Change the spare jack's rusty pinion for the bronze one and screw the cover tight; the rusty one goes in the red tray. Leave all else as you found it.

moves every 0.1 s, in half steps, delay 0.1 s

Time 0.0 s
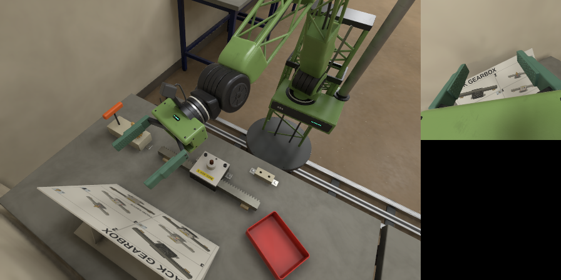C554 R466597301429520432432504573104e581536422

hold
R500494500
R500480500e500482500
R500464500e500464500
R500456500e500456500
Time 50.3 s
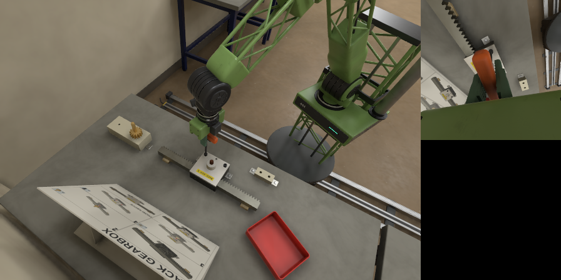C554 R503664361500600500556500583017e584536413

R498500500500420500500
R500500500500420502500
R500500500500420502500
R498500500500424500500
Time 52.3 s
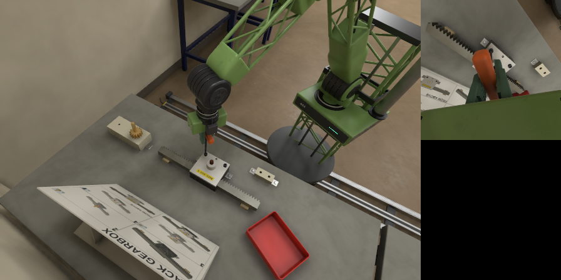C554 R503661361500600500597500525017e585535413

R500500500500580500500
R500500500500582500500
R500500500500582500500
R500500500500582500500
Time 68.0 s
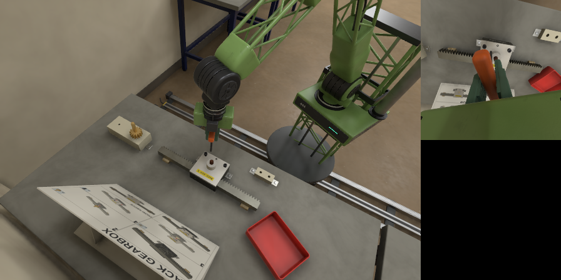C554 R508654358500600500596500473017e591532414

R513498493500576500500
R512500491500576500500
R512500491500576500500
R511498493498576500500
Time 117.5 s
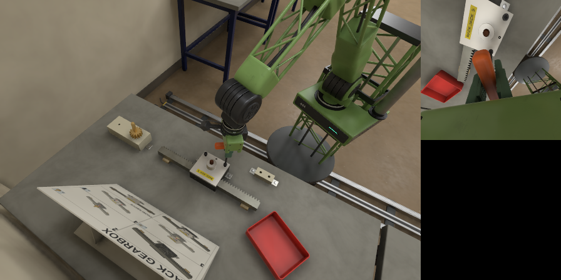C554 R521663350499600500484500599017e595532408

R500502500500456500500
R500502500500478500500
hold
hold
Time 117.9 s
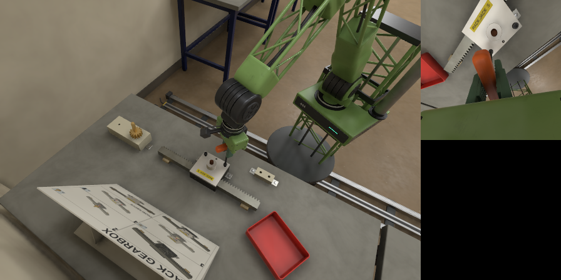C554 R521663350499600500458500591017e595532408

R500502500500510500500
R500500500500520500500
R500492500500516500500
R498482500
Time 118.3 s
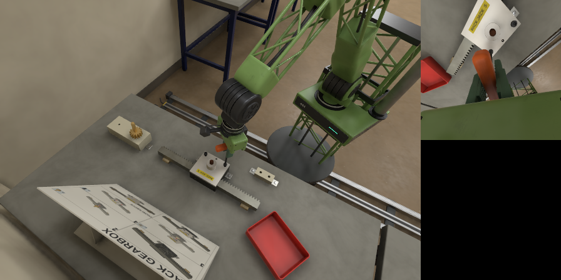C554 R521663350499600500465500594017e595532408

R496466501500502500500
R492456502500506500500
R481450508500514500500
R465452517500524500500
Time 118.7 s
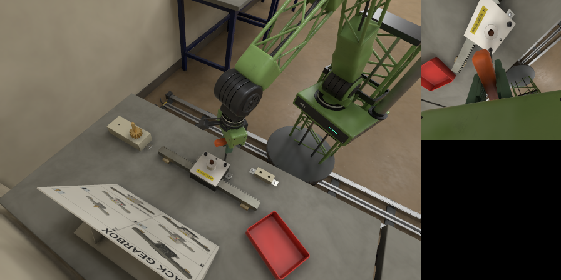C554 R520655351499600500470500595017e596530410

R435460530500542500500
R409472540500560500500
R390484549500572498500
R383490552500578500500
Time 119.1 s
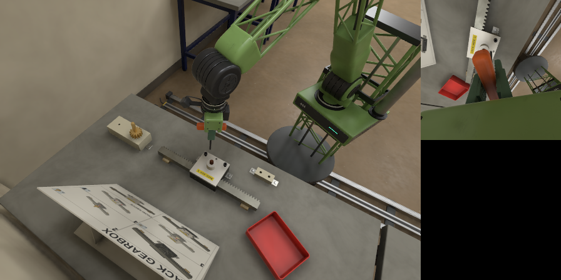C554 R500647359500600500513500599017e588533415

R379494555500580502500
R381494553500580502500
R379494553500580500500
R379494553500580500500
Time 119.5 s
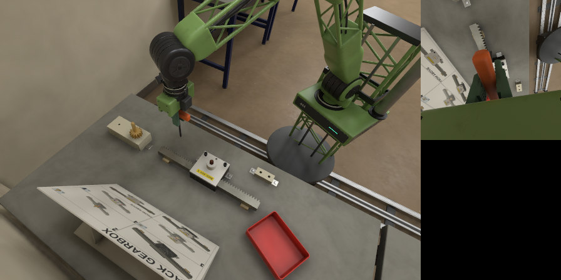C554 R474645371500600500568500573017e571542419

R379494555500578502500
R381494555500578502500
R381494553500580500500
R381496553500580500500
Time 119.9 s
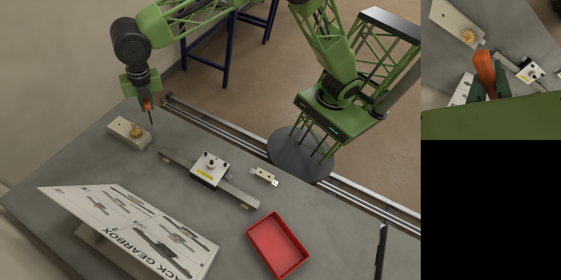C554 R447644383501600500598499521017e553556423

R386494549502576501500
R394496546502570501500
R409502540500560502500
R426510534500550500500
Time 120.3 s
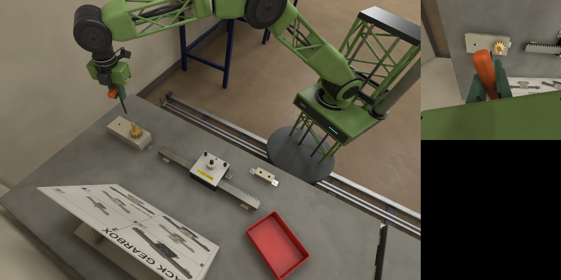C554 R424643393501600501595500468017e534576426

R448520523500536500500
R462534513500524502500
R478538509500516502500
R487542505500508500500
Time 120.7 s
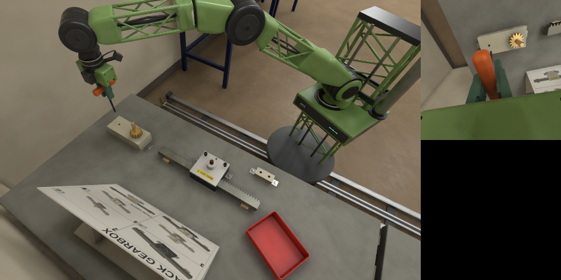C554 R415649397500600501586500448017e526587427

R492544502500504500500
R498538500
R500524500
R500514500
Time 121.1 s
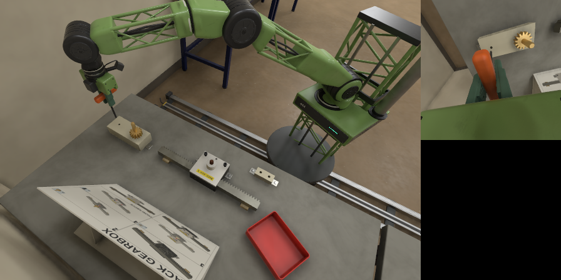C554 R414657397500600501585500447017e525589428

R500508500
hold
hold
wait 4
R500506500
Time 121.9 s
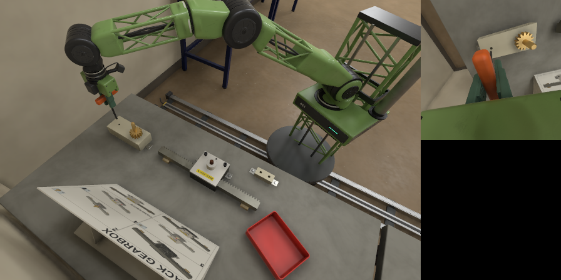C554 R414658397500600501585500447017e525589428

R500516500
R501526498
R501530498
R500526498
